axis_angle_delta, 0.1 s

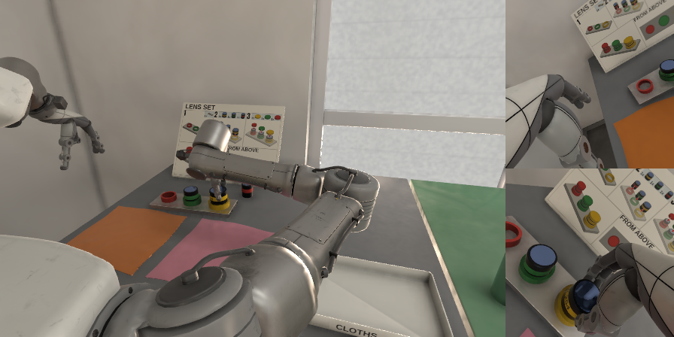R 685 -79 924, 2 -1 -100, 99 12 1, 46, tips 13 18 134, 26 81 135, 7 80 135, -11 46 60. L 564 250 1074, 0 0 -100, -100 0 0, 104, tips 9 10 133, 26 -112 135, 6 -113 135, -11 -43 72. Base. Camera -78 -308 1338, 91 14 -40, 15 -99 -2

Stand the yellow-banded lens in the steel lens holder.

right position: 0.0 0.0 -0.5; gripper: 3.1; thumb: 0.2 2.2 -0.4; index: -0.2 -1.2 -0.2; middle: 0.0 -1.0 -0.3; ring: 0.0 -0.1 0.1
left position: 0.0 0.0 0.0; rotation: 0.79 -0.61 0.04 0.1; thumb: 0.0 0.0 0.0; index: 0.0 0.0 0.0; ring: 0.0 0.0 0.0
base: 0.0 0.0 0.0
